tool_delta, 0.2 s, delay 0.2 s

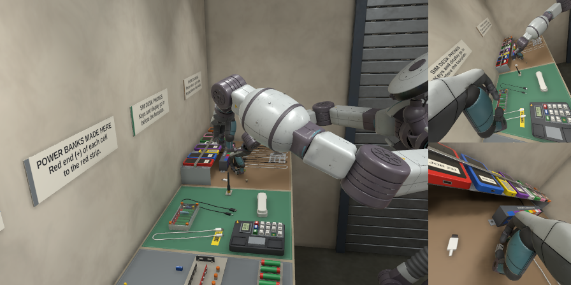R 97 766 1777, 0 100 0, -47 0 88, 9, tips 24 37 134, 26 79 136, 9 54 92. L 21 390 1101, 0 100 0, 31 0 -95, 10, tips 24 -37 133, 26 -80 136, 9 -55 93. Base. Camera 773, -1 31 95, 100 4 0

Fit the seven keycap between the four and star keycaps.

R500500499500500500491t500506500i501494500m500500500 L500500500t500500500i500500500m500500500 B500500500
